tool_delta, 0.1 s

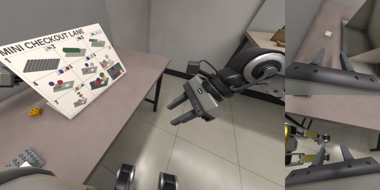R 99 265 173, -59 81 -1, -2 0 100, 48. L -507 280 388, 40 60 69, 87 0 -50, 48. Base. Camera 372, 0 72 70, 100 0 0

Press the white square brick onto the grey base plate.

R500500500 L511493531497495502500 B500500500
